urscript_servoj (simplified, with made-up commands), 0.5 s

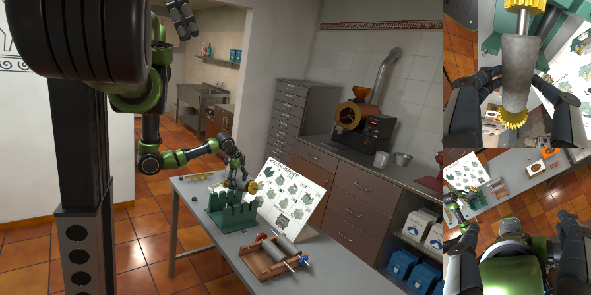R joints 90 101 135 -21 81 -13, 181 -247 1694, 43 0 -90, -2 -100 -1, 126, tips 0 -75 146, 12 74 147, -12 74 147. L joints 9 -7 118 -5 -69 -146, 493 252 1060, 16 -26 -95, 81 58 -2, 41, tips 0 29 144, 12 -29 146, -12 -29 146. Torso joints 823. Base. Camera 158 -865 1666, 19 92 -34, 98 -16 10
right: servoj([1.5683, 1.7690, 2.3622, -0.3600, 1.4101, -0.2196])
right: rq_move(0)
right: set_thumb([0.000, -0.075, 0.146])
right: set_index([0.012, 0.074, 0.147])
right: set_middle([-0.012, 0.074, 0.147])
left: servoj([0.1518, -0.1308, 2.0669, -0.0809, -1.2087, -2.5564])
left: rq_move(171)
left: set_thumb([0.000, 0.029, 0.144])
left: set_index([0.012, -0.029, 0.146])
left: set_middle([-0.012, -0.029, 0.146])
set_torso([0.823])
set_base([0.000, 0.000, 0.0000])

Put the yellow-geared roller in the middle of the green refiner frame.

right: servoj([1.5693, 1.7680, 2.3626, -0.3594, 1.4102, -0.2206])
left: servoj([0.1079, -0.1882, 1.9913, -0.2221, -0.9757, -2.8101])
left: rq_move(202)
left: set_thumb([0.000, -0.004, 0.131])
left: set_index([0.012, -0.002, 0.137])
left: set_middle([-0.012, -0.002, 0.137])
set_base([0.000, 0.000, -0.0001])
